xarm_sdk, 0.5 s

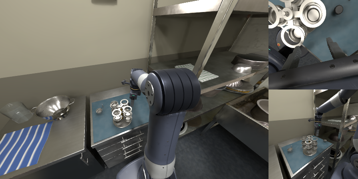R 461 -48 198, 5 11 -99, 87 -49 -1, 66. Base. Camera 21 120 671, 73 -30 -61, -38 -93 0
arm.set_servo_cartesian([461.4, -47.6, 198.4, -179.4, -6.9, 60.5])
arm.set_gripper_position(507)
base.move(0.0, 0.0, 0.0)

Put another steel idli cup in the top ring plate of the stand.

arm.set_servo_cartesian([455.4, -161.4, 149.3, -179.4, -2.6, 71.9])
arm.set_gripper_position(526)
base.move(0.1, 0.0, 0.0)
